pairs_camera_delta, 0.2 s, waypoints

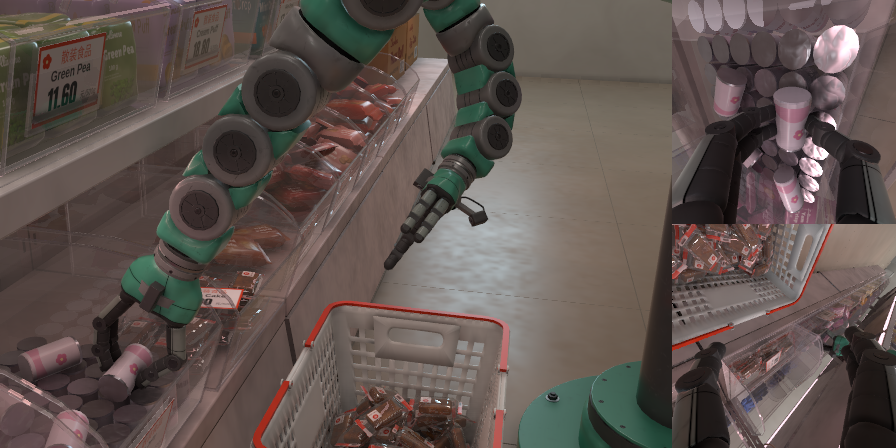R 103 35 1254, -57 72 -39, 17 -36 -92, 126, tips 0 -75 145, 12 74 146, -12 74 147. L -253 164 967, -50 80 34, 84 54 -5, 28, tips 0 30 146, 12 -15 147, -12 -14 147. Camera 593, 1 -94 -34

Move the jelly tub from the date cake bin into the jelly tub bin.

R: thumb thumb_x=+0 thumb_y=-1 thumb_z=+0 index index_x=+0 index_y=+0 index_z=+0 middle middle_x=+0 middle_y=+0 middle_z=-1 | L: position x=+0 y=+0 z=+0 grip=-15 thumb thumb_x=+0 thumb_y=-7 thumb_z=-2 index index_x=+0 index_y=+3 index_z=-2 middle middle_x=+0 middle_y=+3 middle_z=-2
